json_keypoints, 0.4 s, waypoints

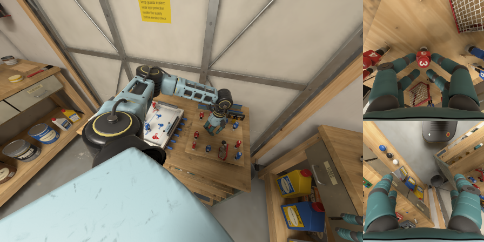R 358 -202 289, 0 0 -100, 0 100 0, 112, tips 19 -66 131, 19 66 131, -19 66 131, -19 -66 131. L 473 272 54, 0 0 -100, 98 -20 0, 26, tips 19 21 131, 19 -21 131, -19 -15 131, -19 14 131. Base. Head 53 50. Camera 99 62 602, 38 52 -77, 80 -60 0
{"right": {"points": [357.9, -202.2, 409.3, 357.9, -267.9, 289.2, 357.8, -136.2, 289.4], "thumb": [18.6, -65.8, 131.2], "index": [18.6, 65.7, 131.2], "middle": [-18.6, 65.7, 131.2], "ring": [-18.6, -65.7, 131.2]}, "left": {"points": [472.8, 272.2, 173.8, 495.1, 267.1, 53.8, 450.4, 276.2, 53.7], "thumb": [19.0, 21.0, 130.7], "index": [18.6, -20.8, 130.8], "middle": [-18.6, -14.9, 130.9], "ring": [-18.6, 13.9, 131.3]}, "base": [0.0, 0.0, 0.000], "head": [0.932, 0.872]}

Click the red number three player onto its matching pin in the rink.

{"right": {"points": [357.7, -202.3, 409.3, 357.8, -267.9, 289.2, 357.7, -136.2, 289.5]}, "left": {"points": [465.6, 278.8, 206.9, 477.9, 276.4, 87.0, 453.9, 281.0, 86.9], "thumb": [18.0, -11.7, 113.5], "index": [18.6, 24.8, 99.5], "middle": [-18.6, 26.6, 100.6], "ring": [-18.6, -27.8, 99.6]}, "base": [0.1, 0.0, 0.000], "head": [0.929, 0.872]}
